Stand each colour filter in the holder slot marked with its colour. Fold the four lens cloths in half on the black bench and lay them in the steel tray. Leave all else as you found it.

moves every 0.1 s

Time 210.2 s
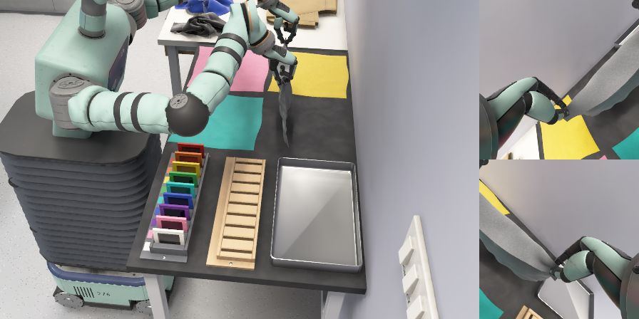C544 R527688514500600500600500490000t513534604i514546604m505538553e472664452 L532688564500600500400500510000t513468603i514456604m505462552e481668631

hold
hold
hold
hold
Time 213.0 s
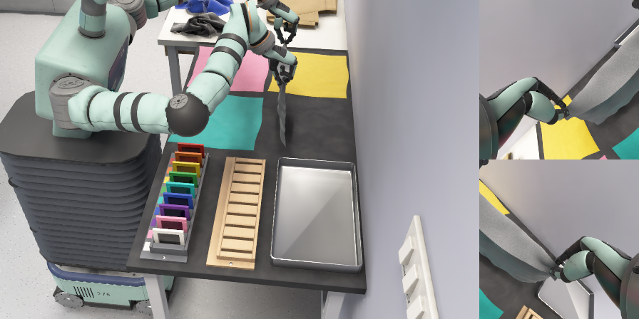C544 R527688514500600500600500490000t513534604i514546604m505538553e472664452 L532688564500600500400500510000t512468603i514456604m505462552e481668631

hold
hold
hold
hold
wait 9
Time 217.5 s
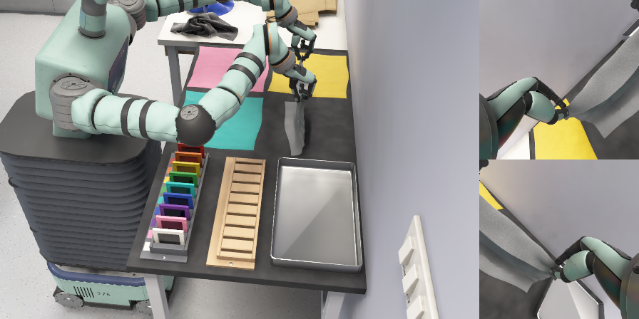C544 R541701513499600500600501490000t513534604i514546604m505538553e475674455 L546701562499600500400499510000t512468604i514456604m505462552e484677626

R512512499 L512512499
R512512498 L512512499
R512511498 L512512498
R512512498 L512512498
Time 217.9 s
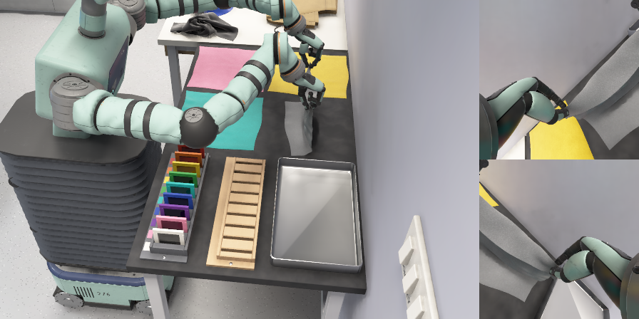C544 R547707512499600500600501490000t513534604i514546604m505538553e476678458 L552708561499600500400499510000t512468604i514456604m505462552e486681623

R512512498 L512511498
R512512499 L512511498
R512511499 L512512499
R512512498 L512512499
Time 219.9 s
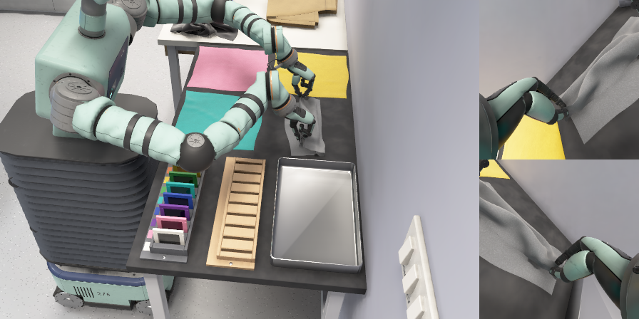C544 R543734513500600500600500490000t513534604i514546604m505538553e474694455 L548734562500600500400500510000t512468603i514456604m505462552e483696627

L497499500
hold
hold
hold
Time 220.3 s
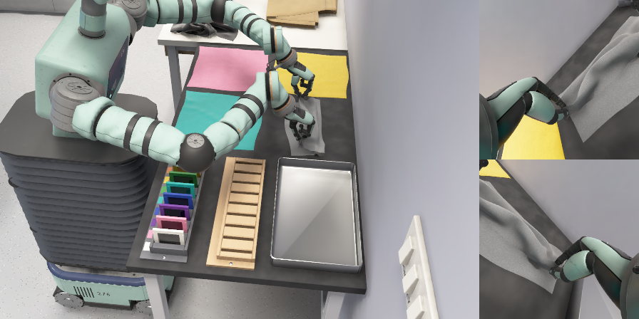C544 R543734513500600500600500490000t513534604i514546604m505538553e474694455 L547734562500600500400500510000t512468603i514456604m505462552e483696627

hold
hold
hold
hold
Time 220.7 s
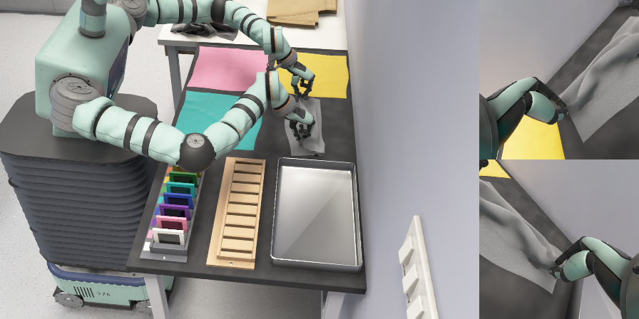C544 R543734513500600500600500490000t513534604i514546604m505538553e474694455 L547734562500600500400500510000t512468603i514456604m505462552e483696627

hold
hold
hold
L499499500
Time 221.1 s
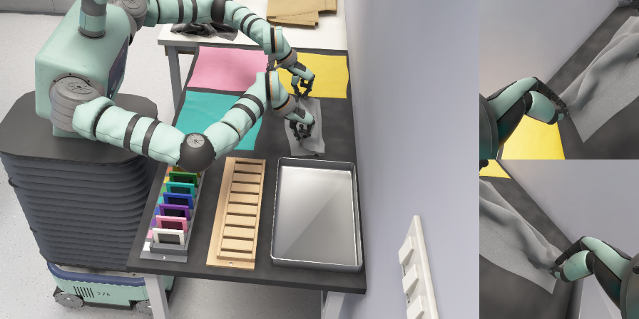C544 R543734513500600500600500490000t513534604i514546604m505538553e474694455 L547734562500600500400500510000t512468603i514456604m505462552e483696627

hold
hold
hold
hold
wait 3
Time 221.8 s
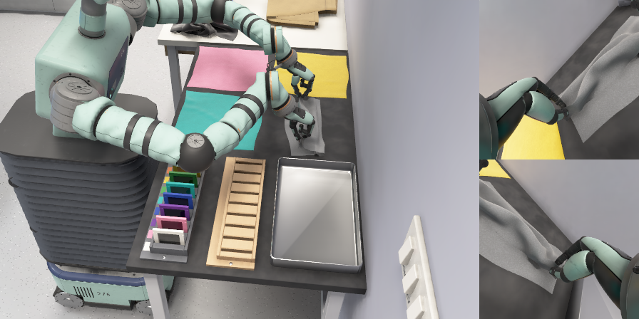C544 R543734513500600500600500490000t513534604i514546604m505538553e474694455 L547734562500600500400500510000t512468603i514456604m505462552e483696627

hold
hold
hold
hold
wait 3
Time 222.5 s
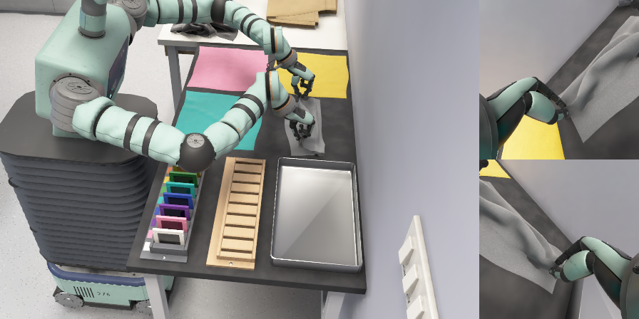C544 R543734513500600500600500490000t513534604i514546604m505538553e474694455 L547734562500600500400500510000t512468603i514456604m505462552e483696627

hold
hold
hold
hold
hold
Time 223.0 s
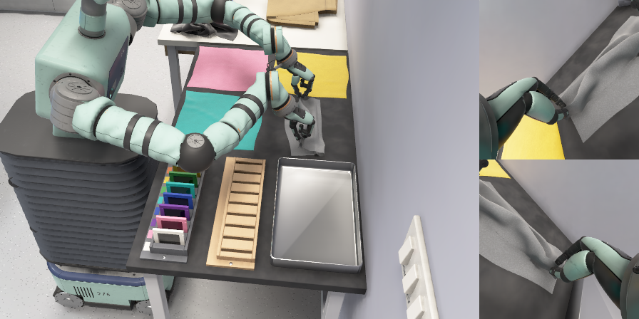C544 R543734513500600500600500490000t513534604i514546604m505538553e474694455 L547734562500600500400500510000t512468603i514456604m505462552e483696627

hold
hold
hold
hold
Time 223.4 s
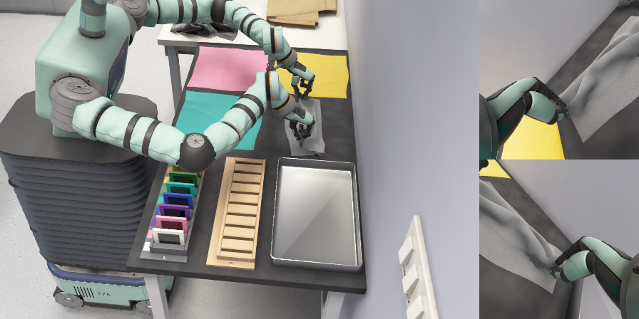C544 R543734513500600500600500490000t513534604i514546604m505538553e474694455 L547734562500600500400500510000t512468603i514456604m505462552e483696627

hold
hold
hold
hold
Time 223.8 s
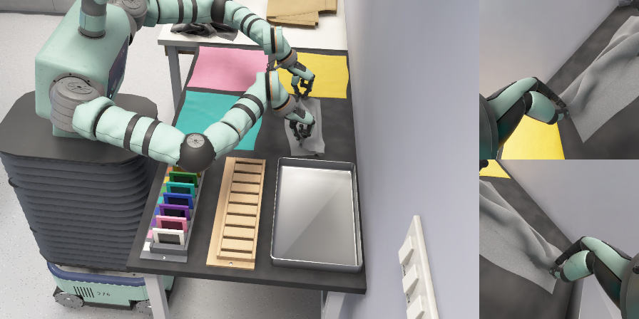C544 R543734513500600500600500490000t513534604i514546604m505538553e474694455 L547734562500600500400500510000t512468603i514456604m505462552e483696627

hold
hold
hold
hold
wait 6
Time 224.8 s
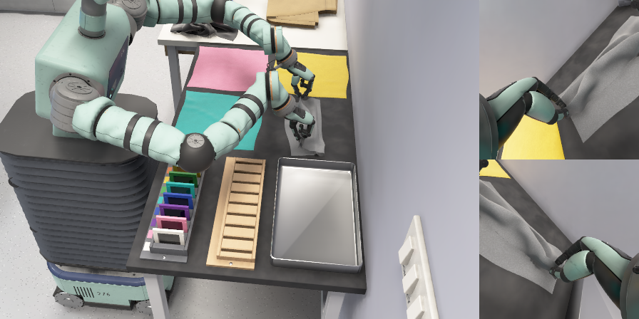C544 R543734513500600500600500490000t513534604i514546604m505538553e474694455 L547734562500600500400500510000t512468603i514456604m505462552e483696627

hold
R500497500 L500497499
R501496499 L502496499
R504494499 L504494499
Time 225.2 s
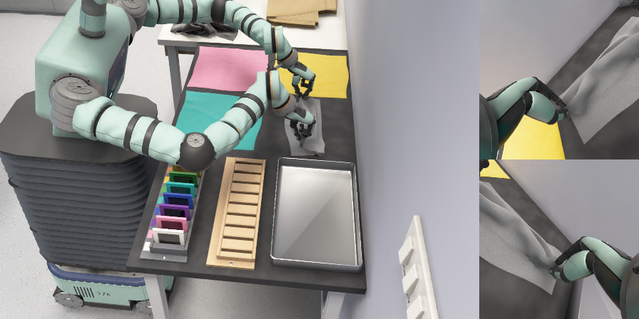C544 R543734513500600500600500490000t513534604i514546604m505538553e474693455 L548734562500600500400500510000t512468603i514456604m505462552e483695627

R508492498 L507492498
R511490498 L510490498
R513489497 L512489498
R514489497 L514489497
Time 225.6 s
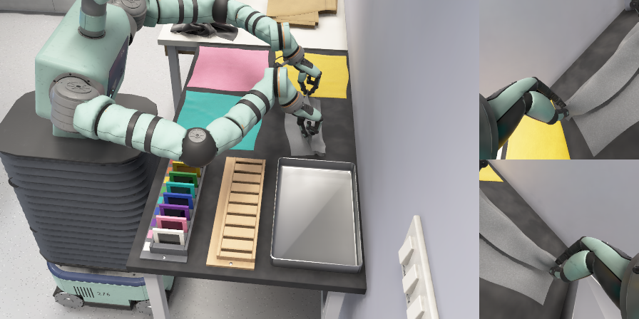C544 R548730512499600500600501490000t513534604i514546604m505538553e475691458 L553730561500600500400500510000t512468603i514456604m505462552e485694623

R515489497500500499500 L515490497
R516490497500500498500 L515490498501500498500
R516492498500500497500 L515492498
R516493498500500497500 L516493498500500497500
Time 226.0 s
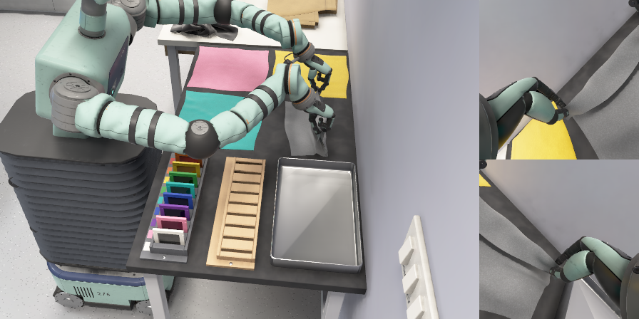C544 R556727511501600500600499490000t513534604i514546604m505538553e476689462 L560727560501600501400501510000t512468603i514456604m505462552e487692618

R517495498499500496500 L515494498499500496500
R517496497499500496500 L516495498499500496500
R516496498500500496500 L515496498500500496500
R514497498500500497500 L513496498500500496500
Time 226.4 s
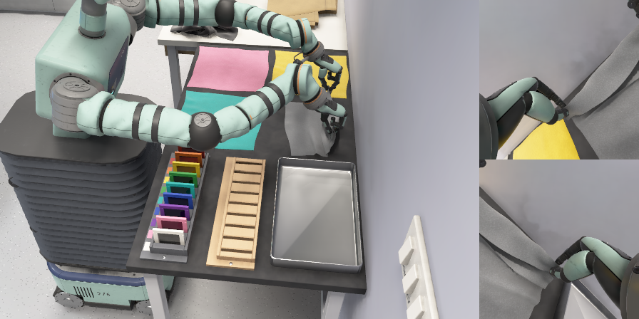C544 R564725510506600500599494490000t513534604i514546604m505538553e478688468 L568725559506600500401506510000t512468603i514456604m505462552e488691613

R510497498499500497500 L509497498500500497500
R506497499 L506497500
R503497500500500498500 L503498500
L500498499
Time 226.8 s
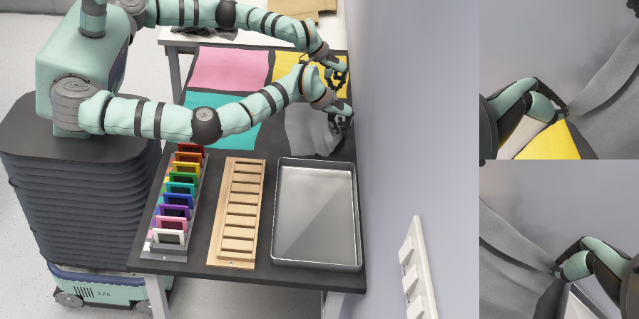C544 R569725509509600499599491490000t513534604i514546604m505538553e478688471 L572725559508600500401508510000t512468603i514456604m505462552e489691610

L499498499500500499500
hold
L498498500
hold
hold
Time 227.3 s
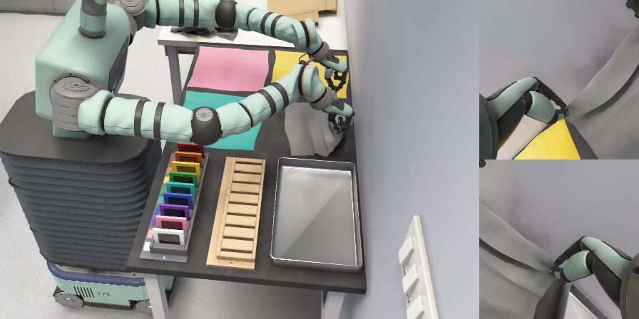C544 R569725509509600499599491490000t513534604i514546604m505538553e478688471 L572725559509600500401509510000t512468603i514456604m505462552e489691610

R497498499
hold
R497498499
hold
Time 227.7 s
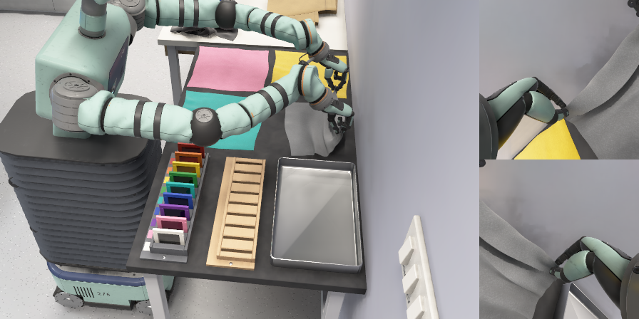C544 R568725509509600499599491490000t513534604i514546604m505538553e478688470 L572725559509600500401509510000t512468603i514456604m505462552e489691610

hold
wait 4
R498499500500500501500 L498499499
R497501499 L497500499500500501500
R496503498501500502500 L495502499500500503500
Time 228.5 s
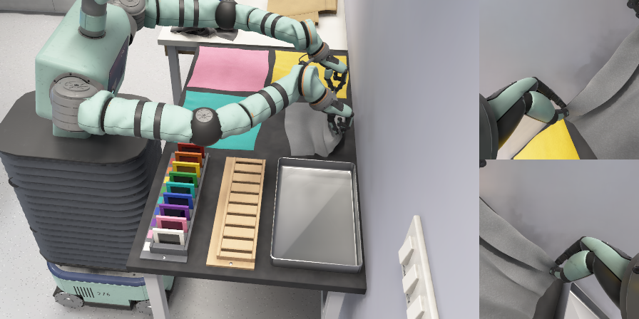C544 R568726509508600499599492490000t513534604i514546604m505538553e478688471 L572726558507600500401507510000t512468603i514456604m505462552e489691610

R495504498501500504500 L493504498500500504500
R493506498500500505500 L491506498500500504500
R490507498500500505500 L490507498500500505500
R488506499500500504500 L487506499
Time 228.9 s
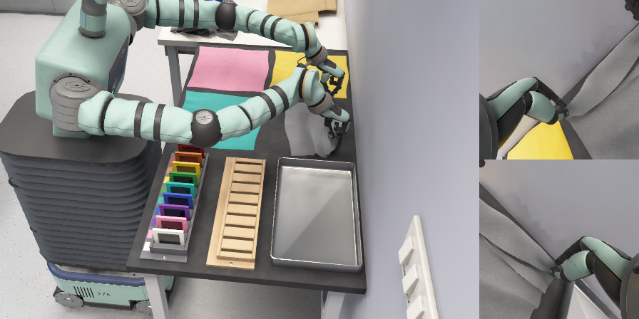C544 R565729509501600500600499490000t513534604i514546604m505538553e478689470 L568729557501600500400501510000t512468603i514456604m505462552e489692610

R487505499e499502493 L485504501
R486503500 L485502501
R485502501 L485502501
R485502501 L485502501500500501500
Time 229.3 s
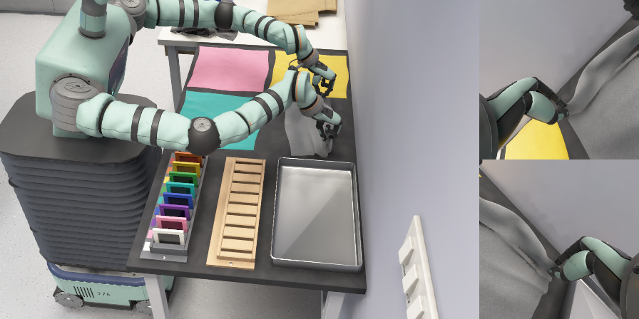C544 R559731509500600500600500490000t513534604i514546604m505538553e477690465 L562731558501600500400501510000t512468603i514456604m505462552e487694615

R486502501 L485502501
R486502501 L485502502
R486502501 L484502502
R486502501 L485502502
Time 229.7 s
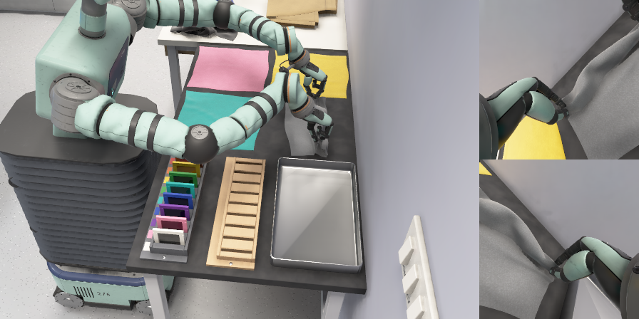C544 R554733509500600500600500490000t513534604i514546604m505538553e476692460 L555733559500600500400500510000t512468603i514456604m505462552e486696620

R486502501 L485502501
R486503501 L485502501e497500506
R486504501 L485503501e497500506
R489506501 L487506501
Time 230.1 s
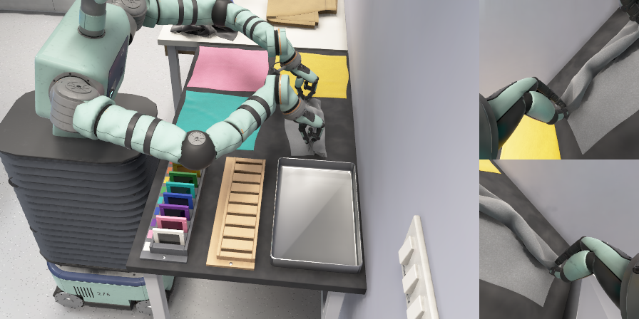C544 R548735510500600500600500490000t513534604i514546604m505538553e474693457 L549735559500600500400500510000t512468603i514456604m505462552e484696624

R493508500 L491509501
R496508500 L496508500
R498507500 L498507499
R498504500 L498505500
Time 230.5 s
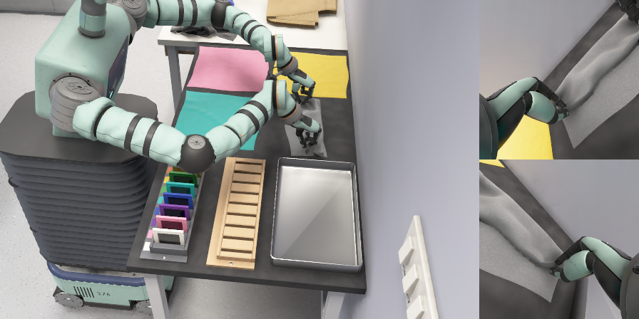C544 R547739510499600500600501490000t513534604i514546604m505538553e474696456 L548739559500600500400500510000t512468603i514456604m505462552e483699625

R499501500 L498502500
R499499500
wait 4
L499498500
R500498500
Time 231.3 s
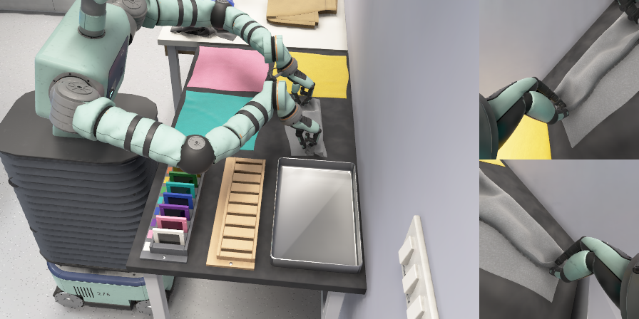C544 R547740510499600500600500490000t513534604i514546604m505538553e473696456 L548740559500600500400500510000t512468604i514456604m505462552e483699625

hold
hold
hold
L499497500
R499496499 L500496500
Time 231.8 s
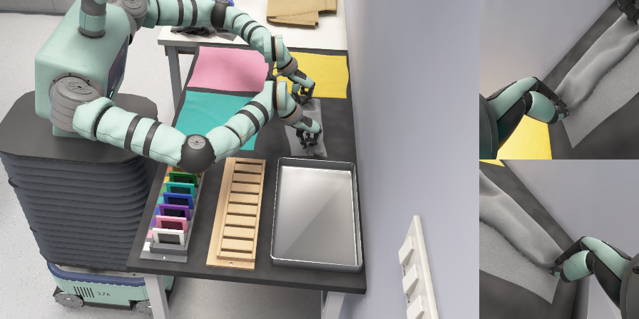C544 R547739510499600500600501490000t513534604i514546604m505538553e474696456 L548739559500600500400500510000t512468604i514456604m505462552e483699625

R500493499 L501494500
R500491499 L501491500
R501489499 L502489501
R501487498 L503487501
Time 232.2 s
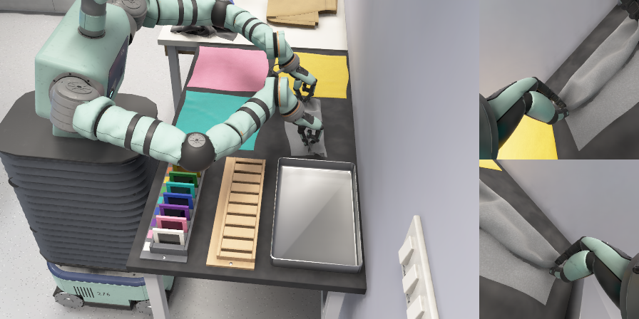C544 R548736510499600500600500490000t513534604i514546604m505538553e474695456 L549736560500600500400500510000t512468604i514456604m505462552e483697624

R501486498501500499500 L503486501
R502486498 L503485500
R502486498 L503486500
R502486499 L503486500
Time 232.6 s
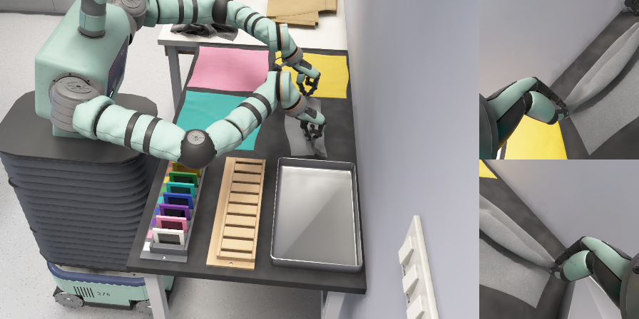C544 R550730509500600501600500490000t513534604i514546604m505538553e474692456 L551730560500600500400500510000t512468604i514456604m505462552e484695624

R501488499 L502488500
R500490499 L501491501
R500493499 L500493500
R500496499 L500495500
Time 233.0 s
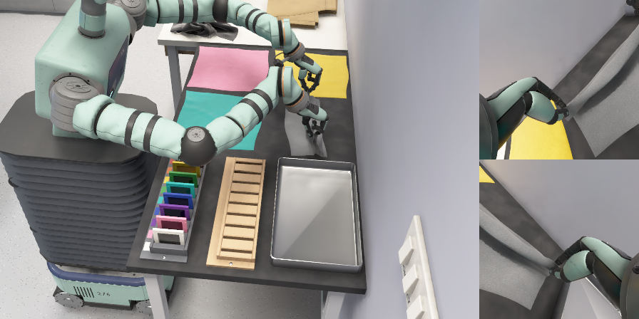C544 R551727508500600501600500490000t513534604i514546604m505538553e475690456 L552727560500600500400500510000t512468604i514456604m505462552e485693623

R499497499
hold
hold
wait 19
R499498500500501501500 L499498500
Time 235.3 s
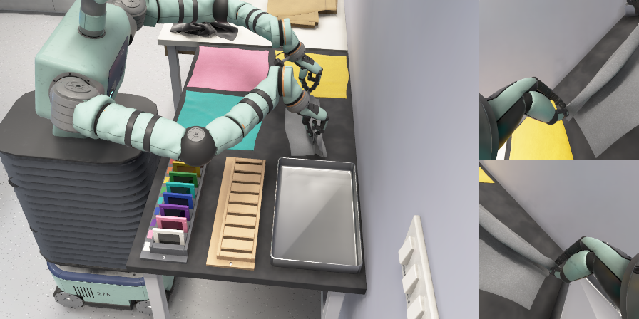C544 R551727508500600501600500490000t513534604i514546604m505538553e475690456 L552727560500600500400500510000t512468604i514456604m505462552e485693623

R500498500500501502500 L500497499501499502500
R502498500500500504500 L502497499501499504500
R503498500500500506500 L503498499501500505500
R504497500501500508500 L504497499501500508500
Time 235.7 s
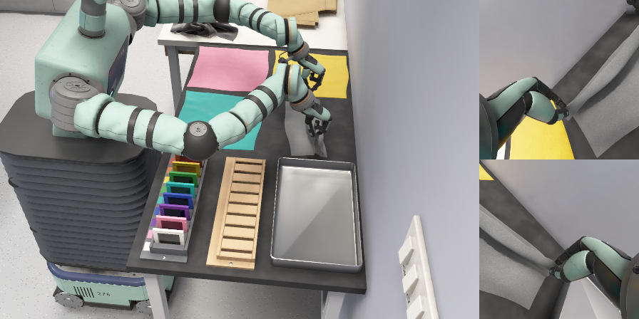C544 R552727508492600501599508490000t513534604i514546604m505538553e476689460 L554727560493600501401492509000t512468604i514456604m505462552e486691620

R505496500501500509500 L506496498501500510500
R505497500501500510500 L507497498501500510500
R505497500501500511500 L506497498501500510500
R506497500501500511500 L506496498501500510500
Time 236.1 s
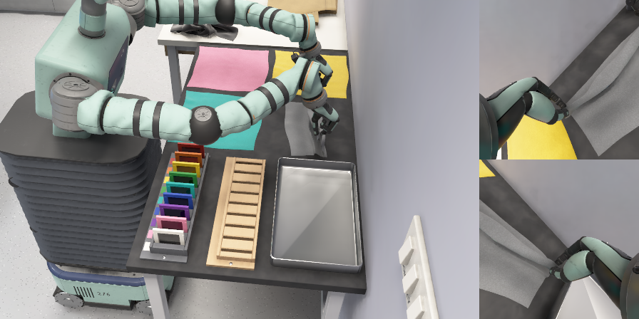C544 R555726508475597503596525490000t513534604i514546604m505538553e478686469 L557726559476597502403476509000t512468604i514456604m505462552e489688611

R506496500501500510500 L506496499501500510500
R506496501501500508500 L504497499501500508500
R501497500500500505500 L502497499501500506500
R495498499499500502500e496487542 L501497499501500504500
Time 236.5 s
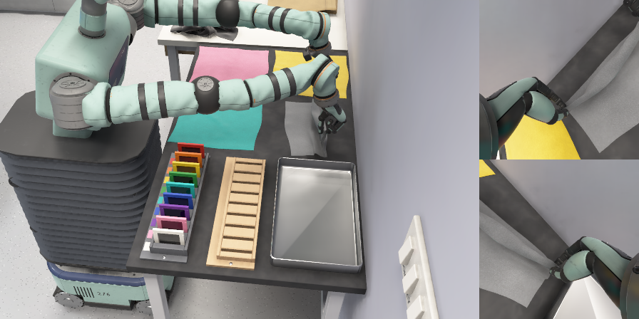C544 R557726509464593504593536491000t513534604i514546604m505538553e479679489 L559725559464593503407464509000t512468604i514456604m505462552e490685601

Re495492530 L499498499501500502500
L498498500
hold
hold
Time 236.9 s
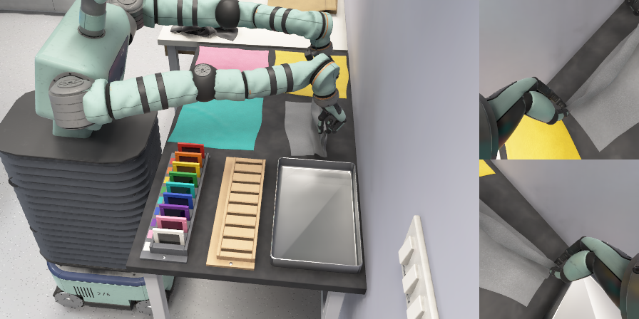C544 R557726509464593504593536491000t513534604i514546604m505538553e477676497 L559725559463593504408463508000t512468604i514456604m505462552e490684599

hold
hold
hold
L497498500
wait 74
R495497500e505508476 L497496500500500499500
